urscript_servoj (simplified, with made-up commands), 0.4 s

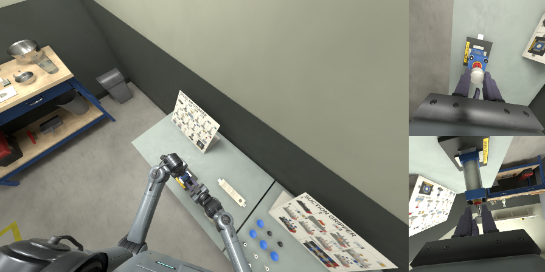R joints -19 1 -30 85 -22 -9 -19, 302 128 186, 47 77 -43, -85 52 0, 24. L joints -14 -4 2 110 -37 -96 -85, 338 190 222, 0 0 -100, 88 -48 0, 30. Torso joints 739. Base. Head 15 64. Camera 220 16 1031, 42 11 -90, 26 -97 0
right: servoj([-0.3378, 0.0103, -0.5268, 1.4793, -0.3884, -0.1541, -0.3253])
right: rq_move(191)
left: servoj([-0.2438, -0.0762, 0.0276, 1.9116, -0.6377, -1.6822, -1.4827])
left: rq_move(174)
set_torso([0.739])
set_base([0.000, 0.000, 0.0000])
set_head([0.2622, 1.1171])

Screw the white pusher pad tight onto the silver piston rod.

right: servoj([-0.2744, -0.0673, -0.5392, 1.3827, -0.3649, -0.1628, -0.3567])
left: servoj([-0.2441, -0.0988, 0.0394, 1.9407, -0.6402, -1.7172, -1.4997])
left: rq_move(198)
set_torso([0.740])
set_base([0.000, 0.000, 0.0001])
set_head([0.2638, 1.1173])
